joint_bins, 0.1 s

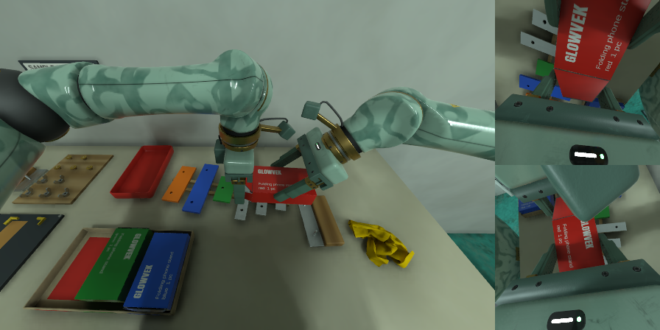R joints 110 53 -89 125 -85 59 142, 442 -65 962, 1 69 -72, 100 -2 0, 76. L joints 115 16 -88 105 139 -114 37, 443 19 943, -1 3 -100, -100 0 1, 70. Torso joints 204. Base. Camera 209 1 1239, 71 1 -71, 1 -100 0

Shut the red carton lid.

128 128 128 128 128 128 128 155 128 128 128 127 128 128 128 155 128 128 128 128
